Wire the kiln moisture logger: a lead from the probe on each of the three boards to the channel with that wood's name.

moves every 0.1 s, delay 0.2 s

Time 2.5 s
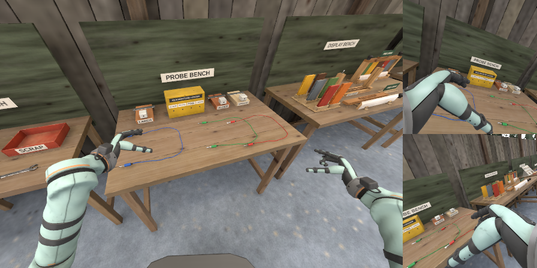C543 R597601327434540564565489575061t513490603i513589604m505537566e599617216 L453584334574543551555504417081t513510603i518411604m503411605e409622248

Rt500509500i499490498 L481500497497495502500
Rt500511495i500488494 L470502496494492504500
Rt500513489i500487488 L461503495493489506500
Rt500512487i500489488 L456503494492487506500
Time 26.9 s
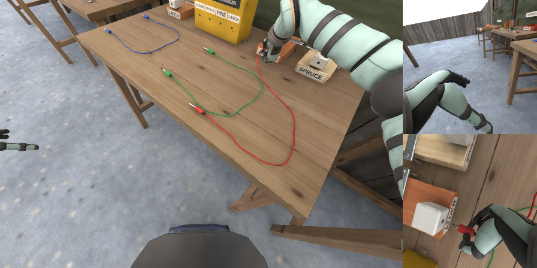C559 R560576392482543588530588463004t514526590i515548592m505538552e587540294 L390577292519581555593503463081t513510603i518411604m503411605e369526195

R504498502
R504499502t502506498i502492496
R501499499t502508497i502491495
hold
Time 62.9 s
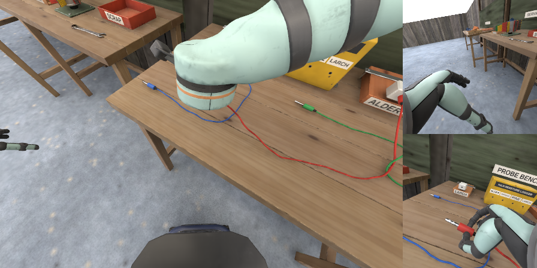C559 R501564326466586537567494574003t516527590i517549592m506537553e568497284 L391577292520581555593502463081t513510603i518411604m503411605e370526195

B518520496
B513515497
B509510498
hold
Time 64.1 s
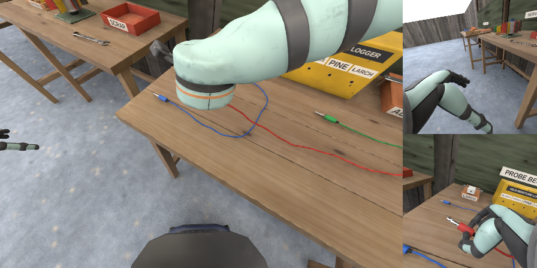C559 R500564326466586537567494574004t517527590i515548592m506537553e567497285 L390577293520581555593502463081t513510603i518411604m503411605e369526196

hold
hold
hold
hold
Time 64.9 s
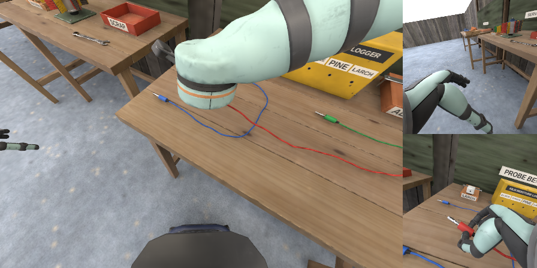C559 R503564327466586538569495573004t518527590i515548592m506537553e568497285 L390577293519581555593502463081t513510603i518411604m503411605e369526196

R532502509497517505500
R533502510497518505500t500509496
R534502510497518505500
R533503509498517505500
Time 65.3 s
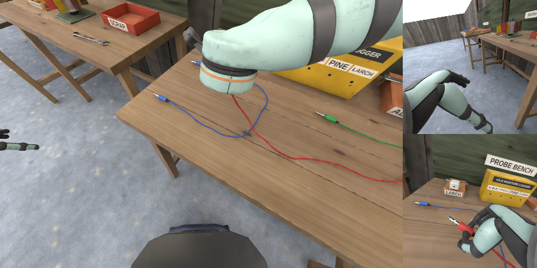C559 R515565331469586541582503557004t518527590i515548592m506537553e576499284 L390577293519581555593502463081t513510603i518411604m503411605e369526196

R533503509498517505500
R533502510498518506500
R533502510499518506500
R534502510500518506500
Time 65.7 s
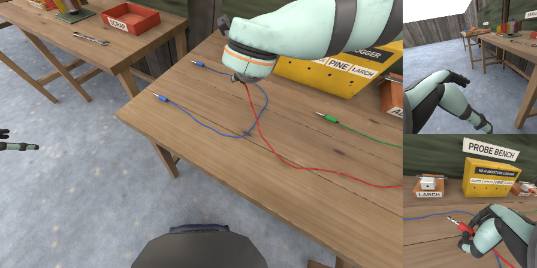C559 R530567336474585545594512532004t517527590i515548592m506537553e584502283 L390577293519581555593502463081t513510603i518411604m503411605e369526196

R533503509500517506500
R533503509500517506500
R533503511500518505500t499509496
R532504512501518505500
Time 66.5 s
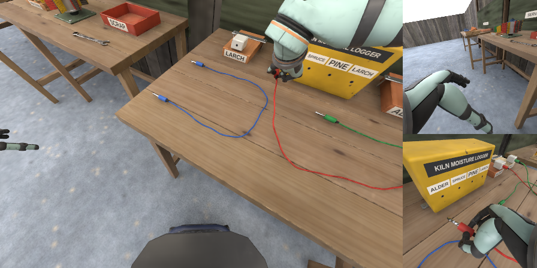C559 R559571347485581556593531480003t516527590i515548592m506537553e596509281 L390577293519581555593502463081t513510603i518411604m503411605e369526196

R516508517501509502500
R512507515501504501500
R507503509
hold
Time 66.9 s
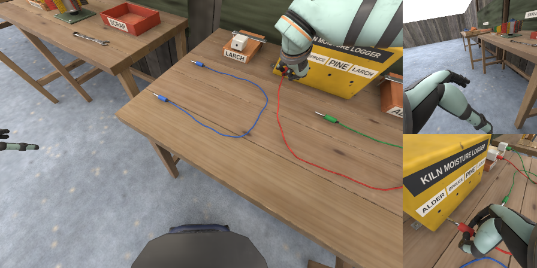C559 R568575355492580560585537462003t516527590i515548592m506537553e596514283 L390577293519581555593503463081t513510603i518411604m503411605e369526196

hold
hold
R500498499500501500500
R501499500498503502500
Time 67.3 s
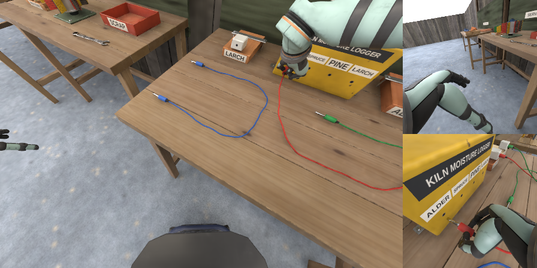C559 R570576358492579560585537462003t516527590i515548592m506537553e596515284 L390577292519581555593503463081t513510603i518411604m503411605e369526195

R502499501496505503500
R502498503
R503498503500502500500
R504499503500501500500
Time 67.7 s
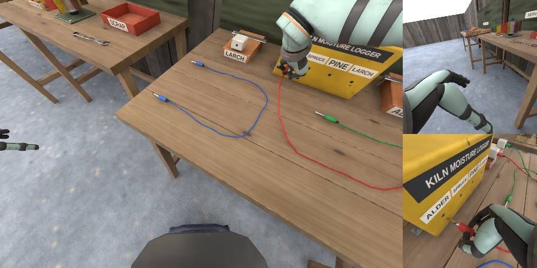C559 R570577358493581559583538458003t516527590i515549592m506537553e595516285 L390577293519581555593503463081t513510603i518411604m503411605e369526196

R504499504
R504498504
R504498504
hold
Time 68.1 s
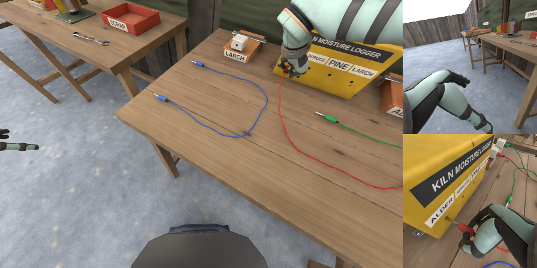C559 R571577360494582558581538455003t516527590i515549592m506537553e594516285 L390577293519581555593503463081t513510603i518411604m503411605e369526195

R501499500
hold
hold
R501498500
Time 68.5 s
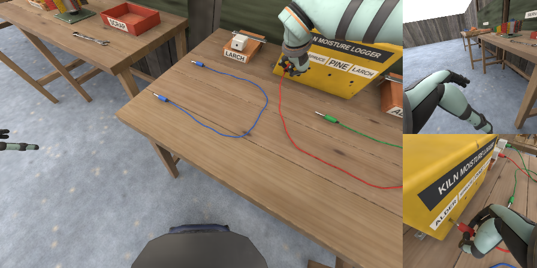C559 R572577361494582558581538456003t516527590i515548592m506537553e593517286 L390577292519581555593503463081t513510603i518411604m503411605e369526195

R502498501t501516492i504484489m500500501
R503499502t503525484i506477480
R504499504t503527481i507475477
R505498505t504528480i507474476
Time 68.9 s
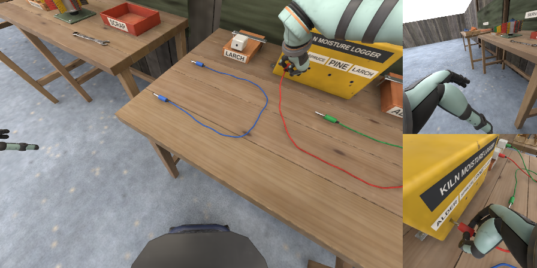C559 R573576362494581558581538456003t516527590i515548592m506537553e593517286 L390577293519581555593503463081t513510603i518411604m503411605e369526195

R506498507m500500499
R506499508
R507498508
R508499509
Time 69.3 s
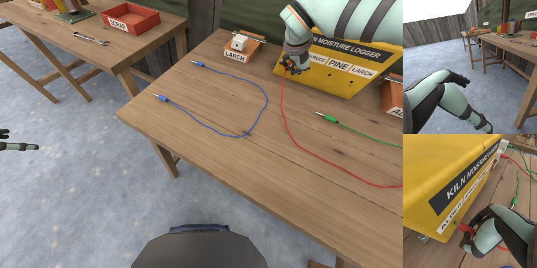C559 R574577364494582557581538455002t515528590i515549592m506537553e593518287 L390577293519581555593502463081t513510603i518411604m503411605e369526196

R508500510
R508500509
R507499507
hold
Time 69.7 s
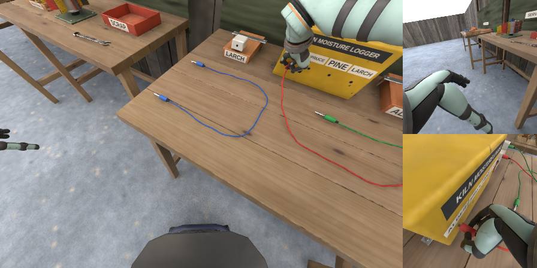C558 R576576367494582557581538455002t513529590i515549592m506537553e592519288 L391577293520581555593502463081t513510603i518411604m503411605e369527197

hold
hold
R503499502
R502499500
R501499498
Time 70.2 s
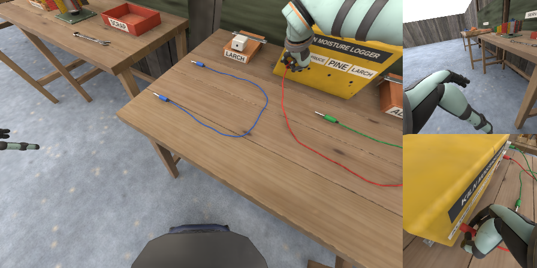C558 R576576368494582557581538455002t513529590i515549592m506537553e591519289 L391577293520581555593502463081t513510603i518411604m503411605e369526197

R500499496
hold
hold
R501499498t503522485i505478483
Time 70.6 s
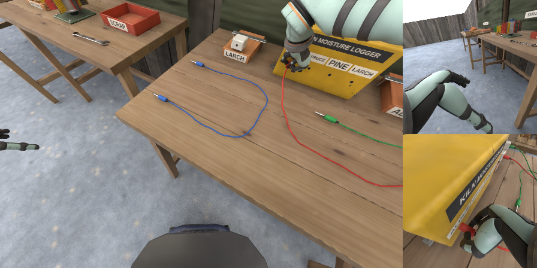C559 R576576367494581558581538455002t515529590i515549592m506537553e592518287 L390577293519581555593502463081t513510603i518411604m503411605e369526196

Rt501508496i502491496
Rt500499500i500501500
R502498498t500499500
Rt500499500i499502500
R501497498t500499499i499502499
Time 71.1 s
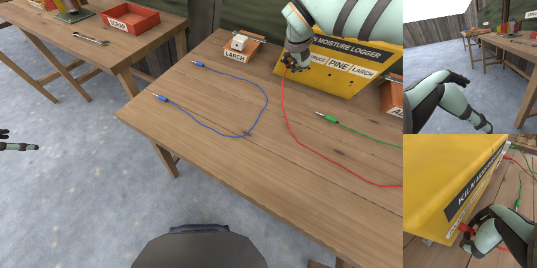C559 R576576366494582558581538456003t515527590i516549593m506537553e592518287 L390577292519581555593503463081t513510603i518411604m503411605e369526195

R501496497t499495499i499506499m500500502
R502494496t499489499i499511499m500499505
R503488491500499500500t498487501i498512499m500500506
R506483486500498499500t499493501i499508500m500500505
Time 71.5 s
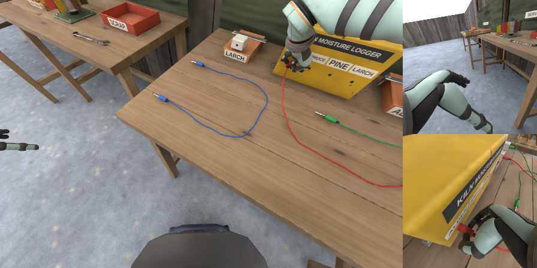C559 R576576366494582558581538455008t515525590i515552592m506537553e592518287 L390577292519581555593502463081t513510603i518411604m503411605e369526195

R510483481500492498500m500500505
R513485477499486496500t500501500
R515488476499483495500m500500503
R515491477499483494500
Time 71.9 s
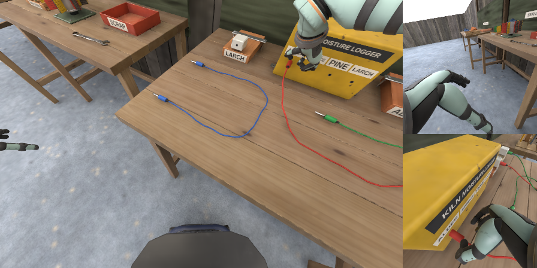C559 R578571362493581558583537458024t513514591i513563591m506537559e598514282 L390577292519581555593502463081t513510603i518411604m503411605e369526195

R515493477499483494500
R515493478500482495500
R516494477500482495500
R516495477501483494500
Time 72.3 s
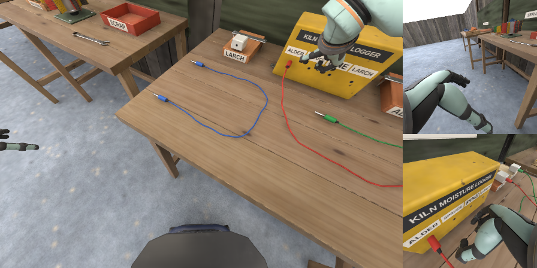C559 R584566350484583553595528484023t514515591i513564592m506537562e609511270 L390577293519581555593503463081t513510603i518411604m503411605e369526196

R515495477501483494500
R515495477501483495500
R516497477502483495500
R516499477502482495500
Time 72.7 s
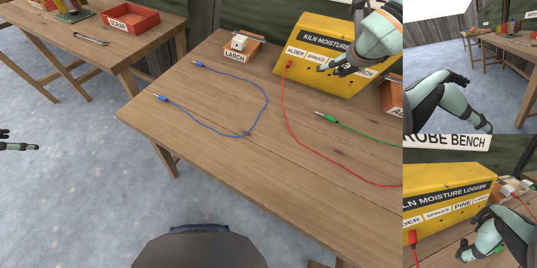C559 R591564341478584549597520511023t514515591i513564592m506537562e620513256 L390577293519581555593503463081t513510603i518411604m503411605e369526196

R516502477502482495500
R515504477503483495500
R515506477504483496500
R514508478504482496500
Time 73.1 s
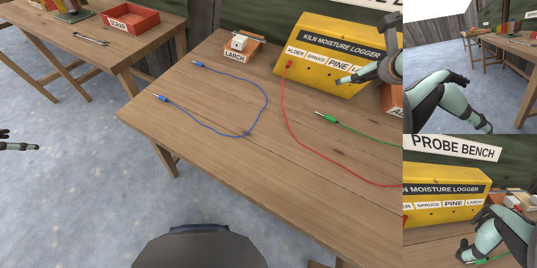C559 R597564331471585545592511537023t514515591i513564592m506537562e628520239 L390577293519581555593503463081t513510603i518411604m503411605e369526196

R514511479504482496500e504522462
R513513481504483497500e502522464
R512513483504484497500e499519469
R510512484503486498500
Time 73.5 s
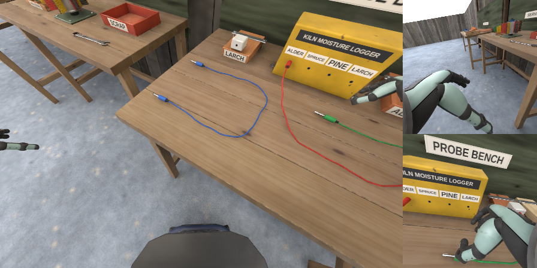C559 R603569321465584542579502561023t514515591i513564592m506537562e632529221 L390577293519581555593503463081t513510603i518411604m503411605e369526196

R509511486502489498500
R507509489502492499500e497499486
R504505493502496500500e498495493
hold
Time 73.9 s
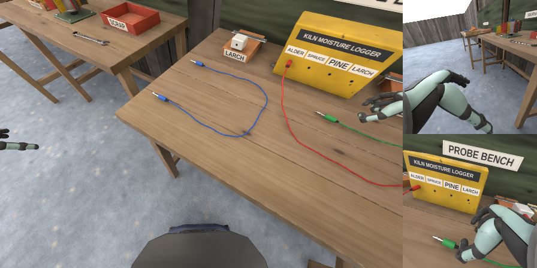C559 R607574315461584538565496575023t514515591i513564592m506537562e631536208 L390577293519581555593503463081t513510603i518411604m503411605e369526196

hold
hold
R495505503499500500500t501505500i501495500
R490512507
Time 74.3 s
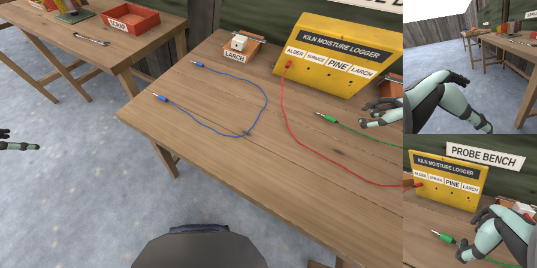C559 R609576313459583538561494579023t514515591i513564592m506537562e630535206 L390577293519581555593503463081t513510603i518411604m503411605e369526196

R487516509500501500500t500504500e503490521
R487517509i500499500
R489517507499501500500t500503499i501495498m500500499
R492514505t500499500i499500500m499500500e501490521
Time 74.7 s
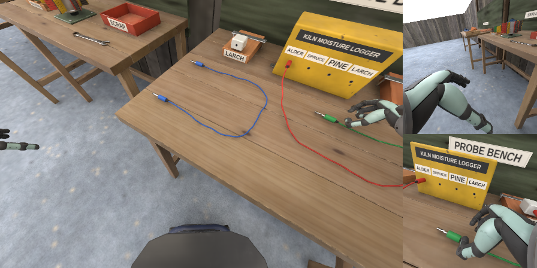C559 R605581316459583537562495579017t514519591i514559592m506537562e631533211 L390577293519581555593503463081t513510603i518411604m503411605e368526196

R494511503t500501499i500497499e500490517
R496509501t500499500i499502501m500500501e500494512
R498505500
hold
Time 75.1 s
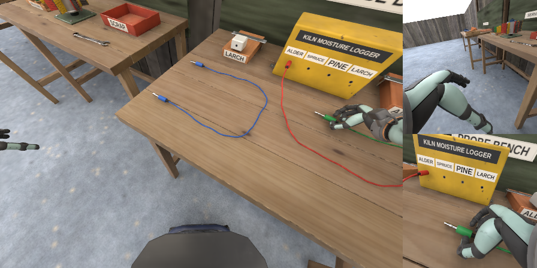C559 R601589319460584537562496578014t514520590i514557591m505537562e632529219 L390577293519581555593503463081t513510603i518411604m503411605e369526196

Rt500500501i500501500
hold
hold
hold
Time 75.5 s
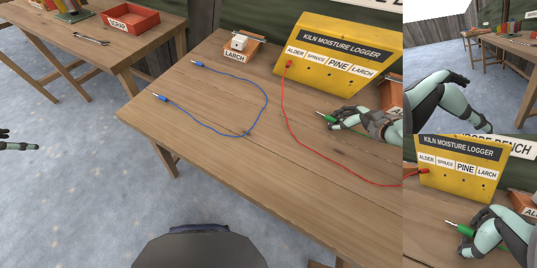C559 R601590319460584537562496578015t514520590i514559592m505537562e632529220 L390577293519581555593503463081t513510603i518411604m503411605e369526196

Rm500499500
Rt500504500i500496500
Rt500505500i500495500
hold
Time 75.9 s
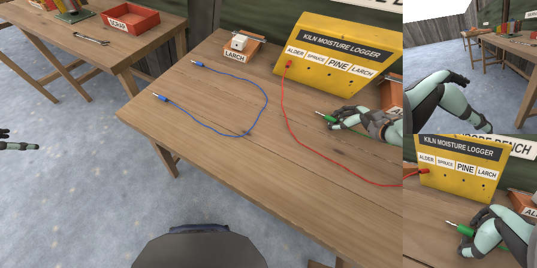C559 R601590319460584537562496578015t514521590i514559591m505537563e632529220 L390577293519581555593503463081t513510603i518411604m503411605e369526196

Rt500503500i501495500
Rt500497500i501495500m500501500
Rt499496500i500495500
Ri500495500
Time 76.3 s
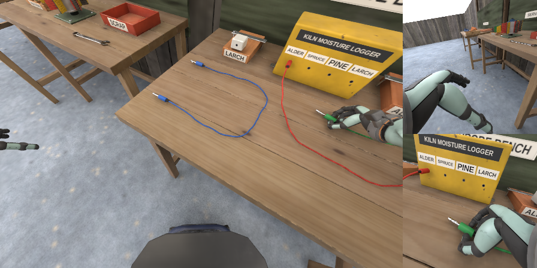C559 R601590319460584537562496578007t515525590i515553592m505536562e632529220 L390577293519581555593503463081t513510603i518411604m503411605e369526196

Ri500495500
Ri501495500
Ri501495500
Rt500502499i501498498
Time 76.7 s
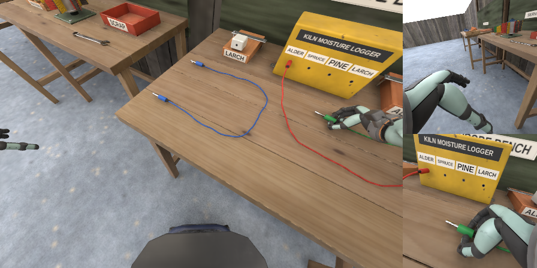C559 R601590319460584537562496578008t515522590i515548592m505537562e632529220 L390577293519581555593503463081t513510603i518411604m503411605e369526196

Rt500507498i501495496m500500498
Rt501510497i501494495m500500497
Rt500505499i500496498
R500498499t500502499i500497498m500500497
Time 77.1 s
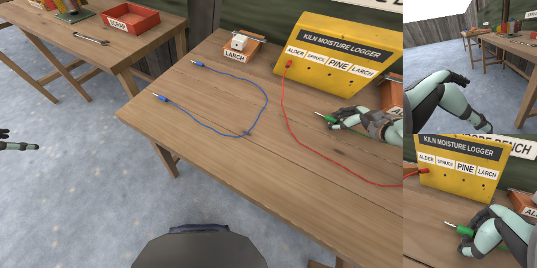C559 R601590319460584537562496578006t515523590i516546591m505537561e632529220 L390577293519581555593503463081t513510603i518411604m503411605e369526196

R500496499m500500497
R500494499t500500499
R500490499m500500497
R500486499
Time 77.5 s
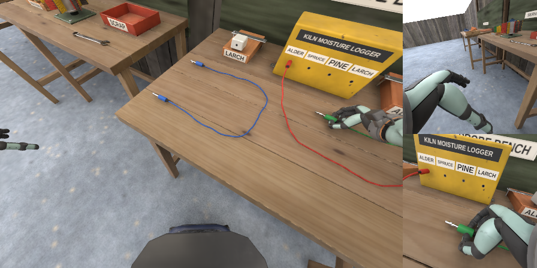C559 R601589319460584537562496578005t515525590i515547592m506537558e632529220 L390577293519581555593503463081t513510603i518411604m503411605e369526196

R500481499
R500478500m500500498
R500478500
R500483500
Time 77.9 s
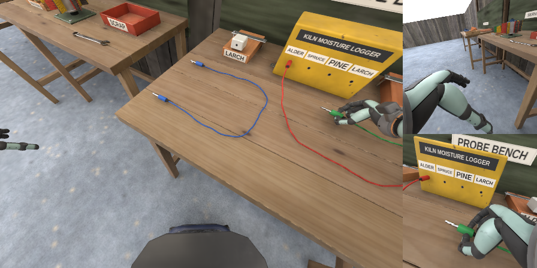C559 R601584319460584537562496578006t515524590i515547591m506537555e632528218 L390577293519581555593503463081t513510603i518411604m503411605e369526196

R499490499
hold
hold
R496494503500504500500
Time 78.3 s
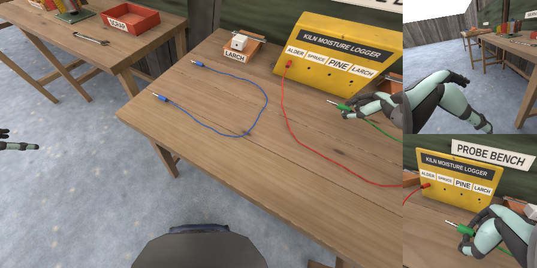C559 R601578319460584537562496578006t515524590i515547591m506537554e631528216 L390577293519581555593503463081t513510603i518411604m503411605e369526196

R492489506499508501500
R491487507497512502500
R491488506497514503500
R490489506497516503500t500502499m500501499
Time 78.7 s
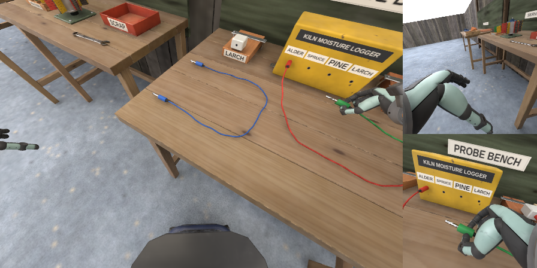C559 R599575321462584539569498573006t515524590i515547591m506537554e632527219 L390577293519581555593503463081t513510603i518411604m503411605e369526196

R490490506497517503500
R490490507497517504500
R489491507497517504500
R488492508497517504500
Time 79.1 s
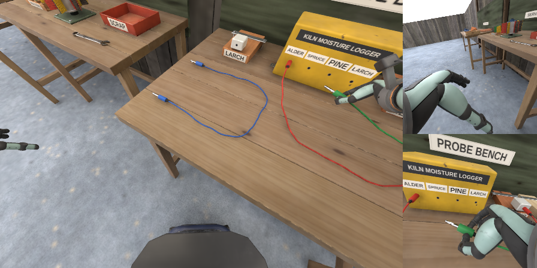C559 R595571324468584543584505553006t515524590i515547591m506538553e631524229 L390577293519581555593503463081t513510603i518411604m503411605e369526196

R488493508497516504500
R488496508498516504500i501495498e487488532
R488497508498517504500i501496498
R488498509499517505500
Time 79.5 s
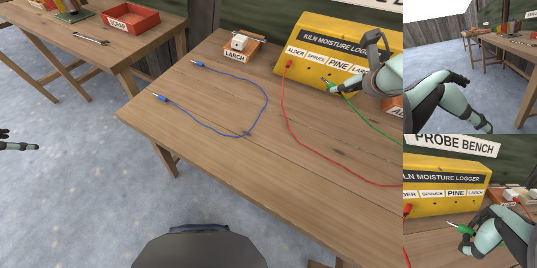C559 R590568328474584547595513530006t515524590i515547591m506538553e628520243 L390577293519581555593503463081t513510603i518411604m503411605e369526196

R488500509499517505500i501495498
R489502509499517504500t500503498i501494497
R489503509499516505500t500504498
R490503510500516505500t500505498i501493496
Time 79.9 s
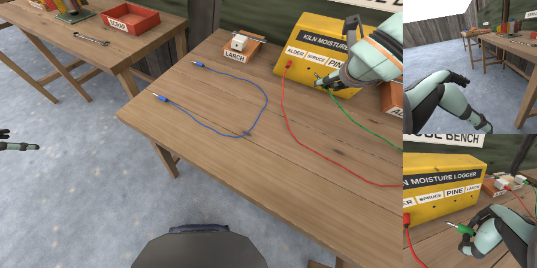C559 R585569333481584551598520504006t515524590i516547592m506538553e621516255 L390577293519581555593503463081t513510603i518411604m503411605e369526196

R492503510500517505500t500501499i501495497
R494504511501517505500t500502499i501494497
R496505512501516505500t500503498i501493496
R499505512501516505500t500504498i501492496
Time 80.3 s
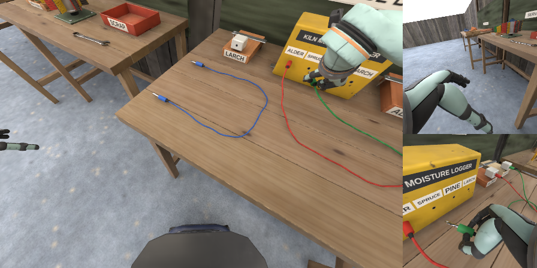C559 R581571337487583554595526482005t515525590i515547592m506538553e614514266 L390577293519581555593503463081t513510603i518411604m503411605e369526196

R502505511502516505500t500505497i502491495
R504505511502515504500t500506496i502490494
R505504511502513503500t500506497
R507505512501508502500t500504498i501491495
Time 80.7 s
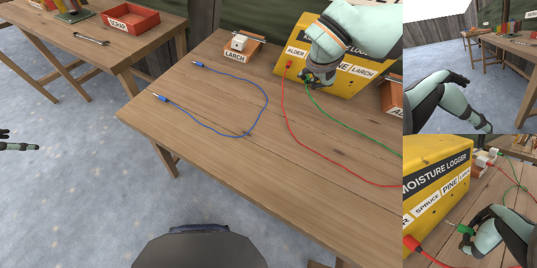C559 R581574343496581558583535457004t515526590i516547592m506538553e609516273 L390577293519581555593503463081t513510603i518411604m503411605e369526196

R509506512501504501500t500503498i501492495
R506503507t500500499i501495497m500500499
hold
R501498499t500500499
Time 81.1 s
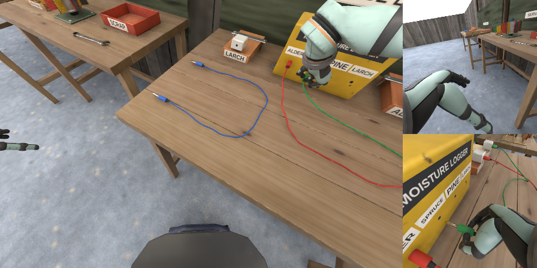C559 R584577349501580560577537449004t515526590i515548592m506538553e607519277 L390577293519581555593503463081t513510603i518411604m503411605e369526196

hold
hold
R500499500500504500500
R500499501501507500500
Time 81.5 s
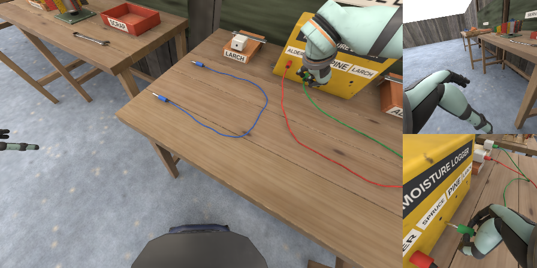C559 R584577349501580560577537449006t515524590i516547592m506538552e607519277 L390577293519581555593503463081t513510603i518411604m503411605e369526196

R501498503501505500500
R503498504
R504499503
R504499503
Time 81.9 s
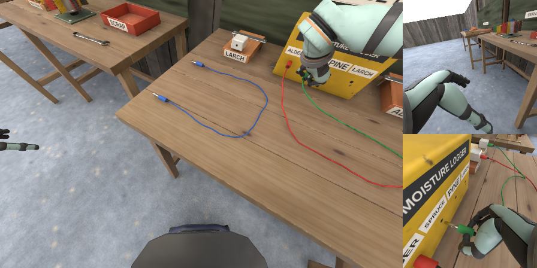C559 R584577350505580560574538444006t515524590i516547591m506538552e605519279 L390577293519581555593503463081t513510603i518411604m503411605e369526196

R503498504
R503498504
hold
R501499500
